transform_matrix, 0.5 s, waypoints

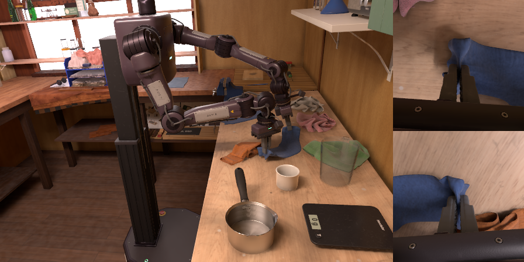R 531 -184 927, 3 0 -100, -85 -53 -3, 5. L 658 32 929, 26 0 -97, 0 -100 0, 4. Base. Camera 414 -1257 1514, -14 90 -42, 99 12 -7
right matrix: 0.532 -0.846 0.035 0.531 -0.847 -0.532 -0.001 -0.184 0.019 -0.029 -0.999 0.927; gripper: 0.005
left matrix: 0.966 0.001 0.258 0.658 0.001 -1.000 0.002 0.032 0.258 -0.002 -0.966 0.929; gripper: 0.004
base: 0.000 0.000 0.000

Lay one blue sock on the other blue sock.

right matrix: 0.529 -0.842 0.105 0.511 -0.846 -0.532 -0.009 -0.173 0.064 -0.084 -0.994 0.980; gripper: 0.000
left matrix: 0.967 0.001 0.255 0.637 0.001 -1.000 0.002 0.044 0.255 -0.002 -0.967 0.981; gripper: 0.000
